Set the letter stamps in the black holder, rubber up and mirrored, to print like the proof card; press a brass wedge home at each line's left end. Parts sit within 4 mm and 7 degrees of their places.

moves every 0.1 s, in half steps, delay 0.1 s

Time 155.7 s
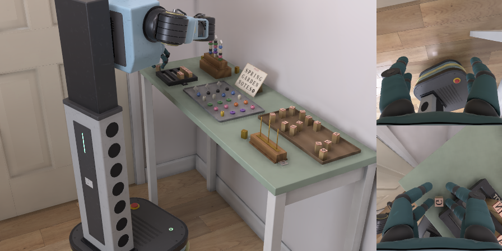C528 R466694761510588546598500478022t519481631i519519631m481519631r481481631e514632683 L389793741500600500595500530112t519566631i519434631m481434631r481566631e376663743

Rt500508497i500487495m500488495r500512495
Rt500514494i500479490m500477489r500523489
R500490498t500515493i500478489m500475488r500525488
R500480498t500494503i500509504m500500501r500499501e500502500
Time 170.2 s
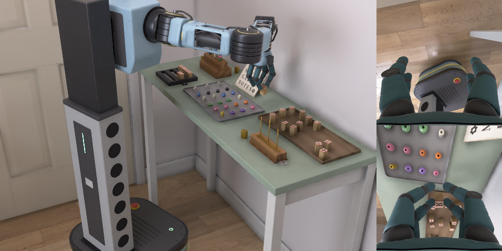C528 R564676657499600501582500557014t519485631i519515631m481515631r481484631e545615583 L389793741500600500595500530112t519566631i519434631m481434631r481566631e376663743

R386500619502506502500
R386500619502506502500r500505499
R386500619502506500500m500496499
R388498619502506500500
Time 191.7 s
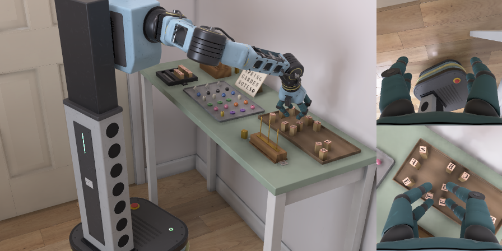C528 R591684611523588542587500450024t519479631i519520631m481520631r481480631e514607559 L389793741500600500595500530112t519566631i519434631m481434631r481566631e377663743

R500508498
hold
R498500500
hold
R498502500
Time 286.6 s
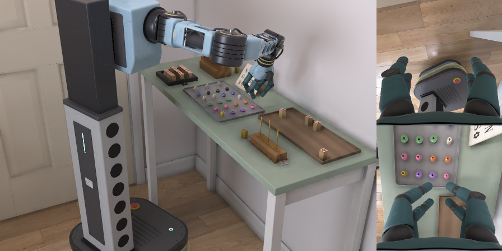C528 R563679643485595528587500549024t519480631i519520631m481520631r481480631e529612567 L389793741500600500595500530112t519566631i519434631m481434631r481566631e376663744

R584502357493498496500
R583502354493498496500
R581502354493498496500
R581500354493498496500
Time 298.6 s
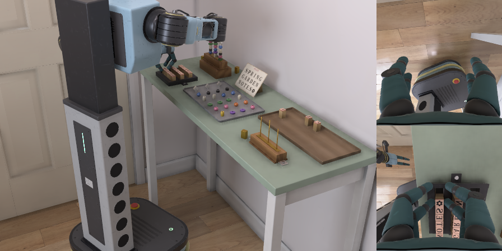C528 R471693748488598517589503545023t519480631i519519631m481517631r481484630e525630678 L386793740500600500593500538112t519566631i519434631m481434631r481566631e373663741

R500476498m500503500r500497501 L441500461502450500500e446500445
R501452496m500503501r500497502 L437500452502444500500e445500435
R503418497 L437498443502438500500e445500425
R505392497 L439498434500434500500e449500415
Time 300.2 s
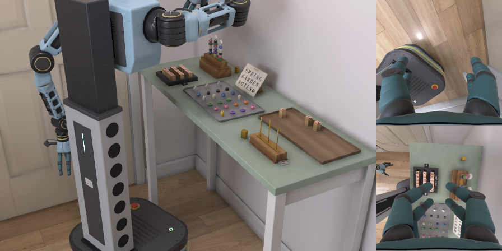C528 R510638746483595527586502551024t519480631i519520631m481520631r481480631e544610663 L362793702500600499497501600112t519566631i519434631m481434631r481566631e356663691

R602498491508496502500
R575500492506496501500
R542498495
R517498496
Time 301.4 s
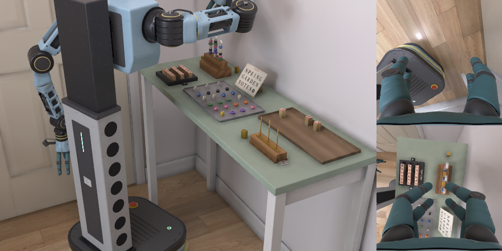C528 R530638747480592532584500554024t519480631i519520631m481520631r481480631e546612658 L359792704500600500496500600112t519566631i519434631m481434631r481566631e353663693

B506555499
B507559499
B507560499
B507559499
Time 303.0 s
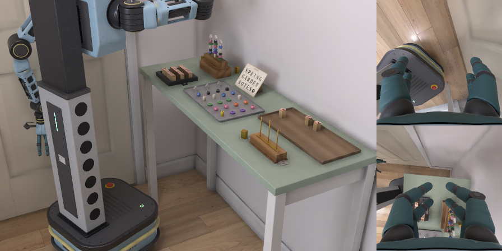C528 R497638786480593532585500553024t519480631i519520631m481520631r481480631e513612696 L327793744500600500497500600112t519566631i519434631m481434631r481566631e321663732

hold
hold
hold
R521500509495500497500
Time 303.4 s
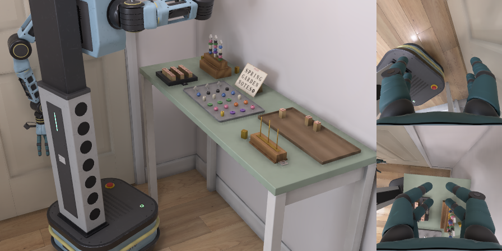C528 R497638786480593532585500553024t519480631i519520631m481520631r481480631e513612696 L327793744500600500497500600112t519566631i519434631m481434631r481566631e321663732

R545504518489500494500
R571522532484500490500
R582548536480500488500
R571592532484500488500
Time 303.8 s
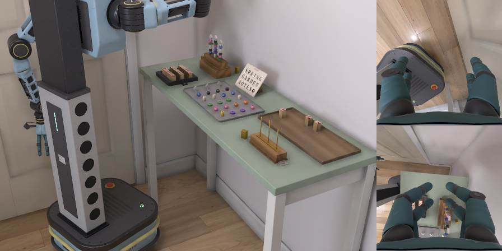C528 R503639789482595527585501553024t519480631i519520631m481520631r481480631e510610701 L327793744500600500497500600112t519566631i519434631m481434631r481566631e321663732

R551632519488500489500
R531660509
R518668504497502493500e492568507
R510660502
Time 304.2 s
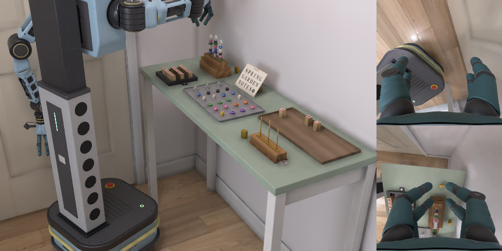C528 R513658793487597518585501553024t519480631i519520631m481520631r481480631e504615709 L327793744500600500497500600112t519566631i519434631m481434631r481566631e320663732

R504642501
R500614498500500498500
R500584498
R501550496
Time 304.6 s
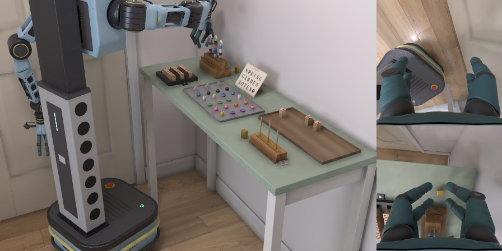C528 R515683794489598517585501553024t519480631i519520631m481520631r481480631e502626710 L327793744500600500497500600112t519566631i519434631m481434631r481566631e320663732

hold
hold
hold
hold
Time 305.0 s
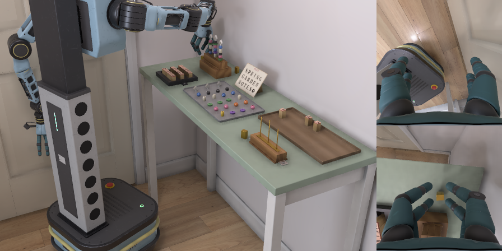C528 R515690794489598517585500553024t519480631i519520631m481520631r481480631e501629710 L327793744500600500497500600112t519566631i519434631m481434631r481566631e320663732

R500504502
R499510504500498500500
R500518502
R500524500
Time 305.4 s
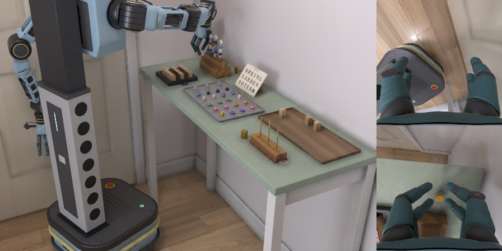C528 R515691794489598517585500553024t519480631i519520631m481520631r481480631e500629711 L327793744500600500497500600112t519566631i519434631m481434631r481566631e320663732

R500522498
R500518498
hold
hold
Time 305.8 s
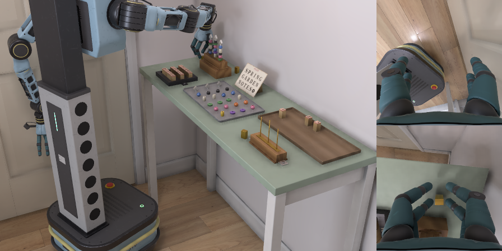C528 R515695794489598517584500554024t519480631i519520631m481520631r481480631e498630712 L327793744500600500497500600112t519566631i519434631m481434631r481566631e320663732

hold
Rt500506500i500495500m500495500r500505500
hold
Rt500506500i500495500m500495500r500505500
Rt500502499i500498499m500498499r500502499
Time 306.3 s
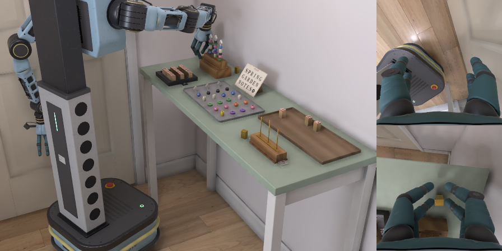C528 R515695794489598517584500554017t519484631i519517631m481517631r481483631e498630713 L327793744500600500497500600112t519566631i519434631m481434631r481566631e320663732

Rt500504498i500494498m500493498r500507497
Rt500507497i500489496m500488496r500513495
Rt500510495i500484493m500482492r500518492
Rt500509496i500486494m500482492r500519492
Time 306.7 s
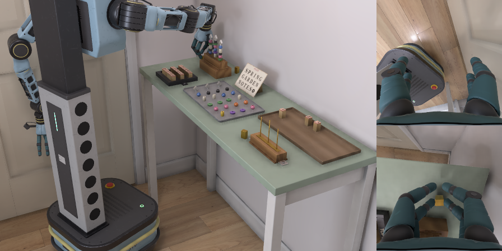C528 R515695794489598517584500553006t519489630i519511629m481515631r481485631e498630713 L327793744500600500497500600112t519566631i519434631m481434631r481566631e320663732

Rt500505498i500492496m500483492r500517492
Rt500498501i500502501m500492497r500508497
Rt500495502i500507502m500497499r500503499
R500492498i500506502
R500482498t500499501i500502501m500494498r500507498
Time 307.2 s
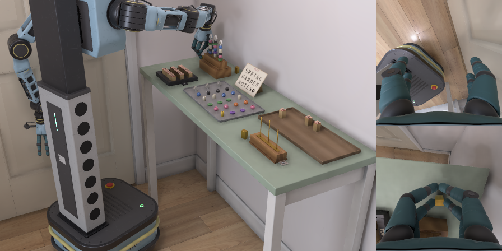C528 R515695794489598517584500554000t519491629i519507628m481515631r481485631e498630713 L327793744500600500497500600112t519566631i519434631m481434631r481566631e320663732

R500466498t500505498i500493497m500487495r500513495
R499456496t500509496i500487494m500481492r500519492
R499452496m500482492
R499456496t500502499i500496498m500487494r500514494
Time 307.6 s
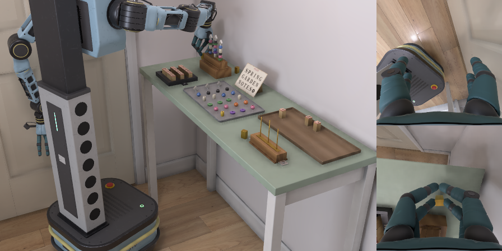C528 R515691795489598517584500553000t519493628i519506627m481515631r481486631e499629712 L327793744500600500497500600112t519566631i519434631m481434631r481566631e320663732

R500468498t500495502i500507503m500497499r500503499
hold
hold
Rt500502499i500497498m500490496r500510496
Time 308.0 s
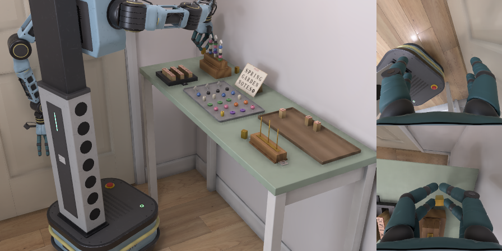C528 R515685794489598517584500554003t519490629i519509629m481516631r481485631e501627711 L327793744500600500497500600112t519566631i519434631m481434631r481566631e320663732

Rt500508497i500489495m500483493r500517493
R498496498t500509497i500486494m500481492r500519492
R495478493i500490496
R487460485t500502499i500496498m500486494r500514494e524482474
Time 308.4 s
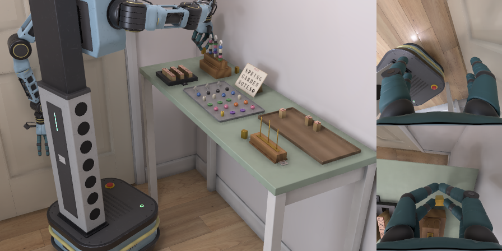C528 R515685794489598517584500554000t519493628i519505627m481515630r481486631e501627711 L327793744500600500497500600112t519566631i519434631m481434631r481566631e320663732

R470448461500504500500t500493503i500509504m500498501r500501501
R447450433500506500500
R425464404500508500500
R410480386500510500500m500496500r500503500e558508394
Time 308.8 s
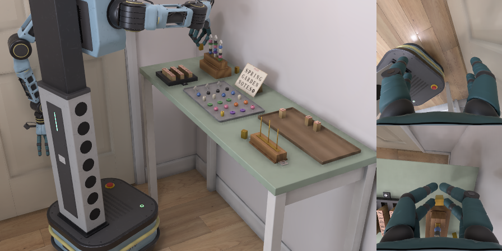C528 R511678790490598518585499552005t519488630i519510630m481516632r481484632e508624703 L327793744500600500497500600112t519566631i519434631m481434631r481566631e321663732

R401498378498510500500t500500501i500501501m500495499r500504499e547506396
R403514381498510502500t500501500r500505499
R416540398498508502500m500495498r500505498
R437560423497506503500m500494498r500506498
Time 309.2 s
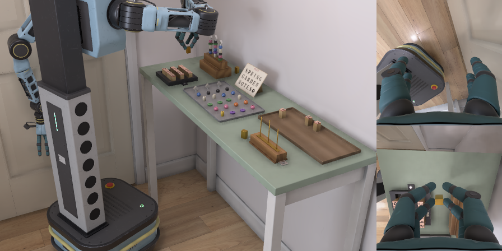C528 R495676770493598520588497547011t519487632i519513631m481515632r481484632e517626685 L327793744500600500496500600112t519566631i519434631m481434631r481566631e320663731

R461566455
R482558478m500494498
R493538492m500493497r500507497
hold
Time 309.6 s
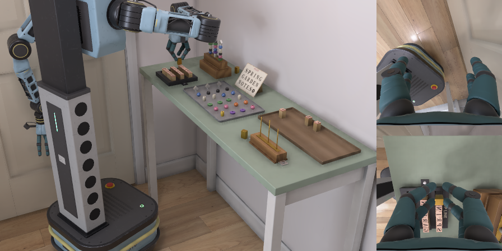C528 R487686761492598519590498544010t519487631i519513631m481515632r481485632e518630679 L327793744500600500497500600112t519566631i519434631m481434631r481566631e320663731

Rr500508497
Rm500493497r500508497
Rm500492497
R500500498r500509497
R500506498m500491497
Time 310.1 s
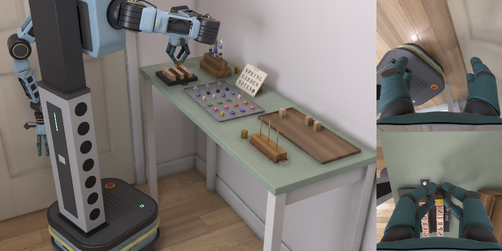C528 R487689760492598518590499544010t519487631i519513631m481515632r481485632e517631678 L327793744500600500497500600112t519566631i519434631m481434631r481566631e320663731

R500512498500500498500m500491496r500509496
R500516498r500510496
R500516500
R500514500m500490496r500510496
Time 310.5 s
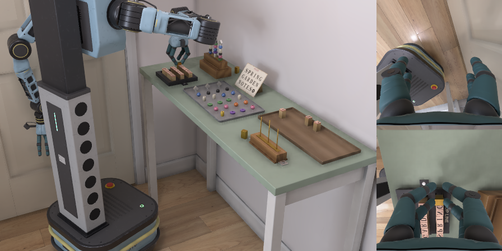C528 R487690760492598519590498544010t519487631i519513631m481515631r481485631e517632678 L327793744500600500497500600112t519566631i519434631m481434631r481566631e320663731

R500512500r500511496
R498510498
R498506498m500489496
hold
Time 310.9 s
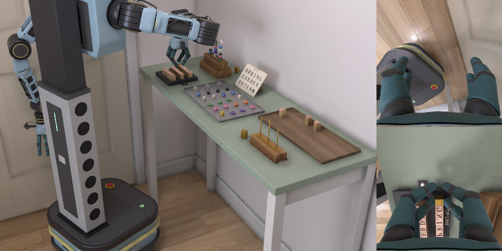C528 R487693761493598518590498544010t519487631i519513631m481515631r481485631e517633679 L327793744500600500497500600112t519566631i519434631m481434631r481566631e320663731

Rm500488496r500512496
hold
hold
Rt500498500i500501500m500489496r500510496
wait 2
Rr500510495
Rt500498500i500503500m500492496r500508496
Rr500507496
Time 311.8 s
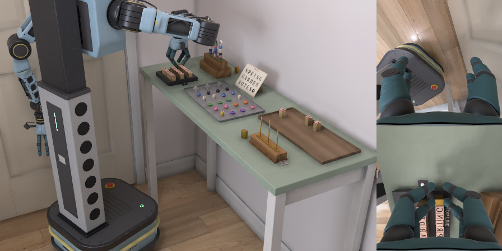C528 R487693761493598519590498544013t519486631i519514631m481515631r481485631e517633679 L327793744500600500497500600112t519566631i519434631m481434631r481566631e320663731

Rt500498500r500507496
hold
Rt500496500i500504500m500497497r500503497
Rm500498498r500502498
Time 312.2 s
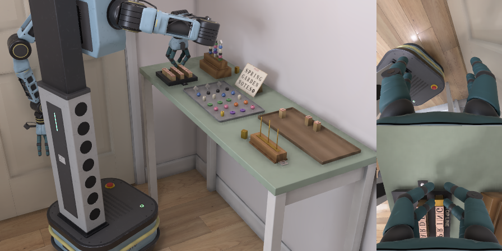C528 R487693761493598519590498544017t519483631i519517632m481515630r481485630e517633679 L327793744500600500497500600112t519566631i519434631m481434631r481566631e320663731

Rm500499498r500502498
Rm500499499r500501499
Rm500500499
Rm500501500r500500501
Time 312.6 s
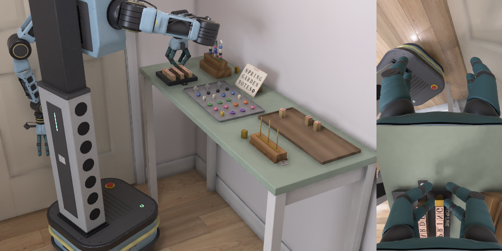C528 R487693761493598519590498544024t519480631i519520632m481516629r481484629e517633679 L327793744500600500497500600112t519566631i519434631m481434631r481566631e320663731

Rr500499501
R500496498m500501501
R500494498m500502501r500497501
R500488500m500503502
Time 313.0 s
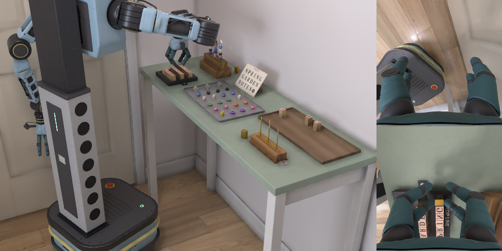C528 R487693761493598519590498544024t519480631i519520632m481517629r481483630e517633679 L327793744500600500497500600112t519566631i519434631m481434631r481566631e320663731

R498484498507500504500r500497501
R497482495520500512500
R496484491533500519500
R496484489540500523500
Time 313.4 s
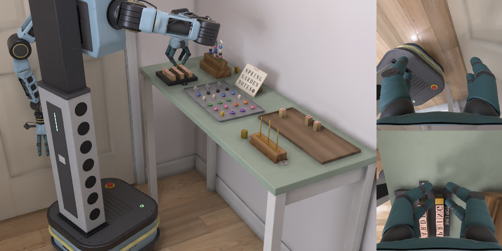C528 R487691761490597522590499544025t519480631i519520632m481520631r481480631e517633676 L327793744500600500497500600112t519566631i519434631m481434631r481566631e320663731

R491486486535500520500e504500425
R483488484522500513500
R478494487
R482502490
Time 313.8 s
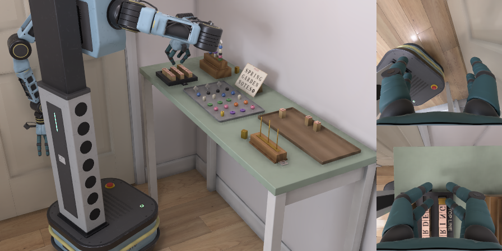C528 R485688759480589541590500544025t519480631i519520632m481520631r481480631e518633664 L327793744500600500496500600112t519566631i519434631m481434631r481566631e320663732

R489508496
R494510499
R496512499
R498514500
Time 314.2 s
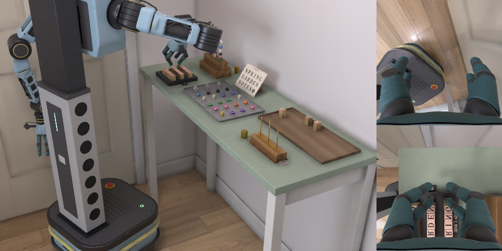C528 R483689758479588542590500544025t519480631i519520632m481520631r481480631e518634663 L327793744500600500497500600112t519566631i519434631m481434631r481566631e320663732

R498518500
R498522502
R498522500
hold
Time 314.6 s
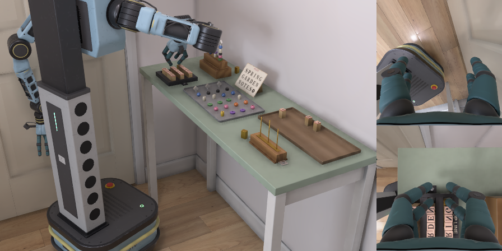C528 R483689758480588543590499544025t519480631i519520632m481520630r481480631e518634663 L327793744500600500497500600112t519566631i519434631m481434631r481566631e321663732

R499512496
R501500494
R505492495m500500502
R511488498
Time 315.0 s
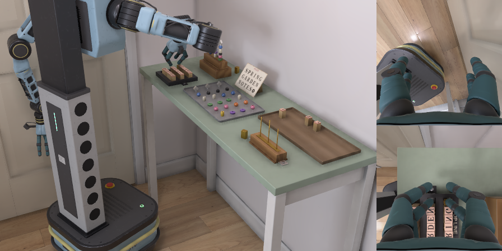C528 R483689758480588542590499545025t519480631i519520632m481521630r481480631e518634663 L327793744500600500496500600112t519566631i519434631m481434631r481566631e321663732

R518490504
R523494509
R522506511
R516516510m500500499
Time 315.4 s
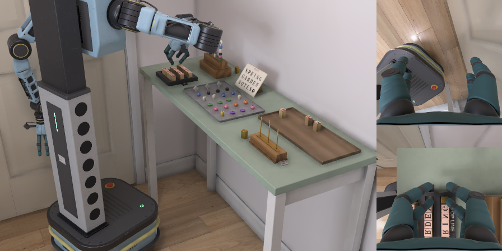C528 R485688759479588542590500544025t519480631i519520632m481520632r481480631e518634663 L327793744500600500497500600112t519566631i519434631m481434631r481566631e320663732

R509524504t500502499i500498499m500498499r500501500
R504524501
R500520498t500501500
Ri500499500
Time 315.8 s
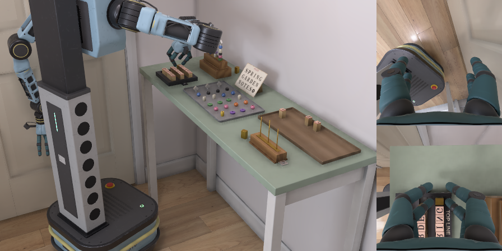C528 R488691760479588542590501544022t519481631i519519631m481519631r481481631e518635664 L327793744500600500497500600112t519566631i519434631m481434631r481566631e320663732

hold
hold
Rt500505500i500496500m500496500r500504500
Ri500495500
Ri500496500m500496500
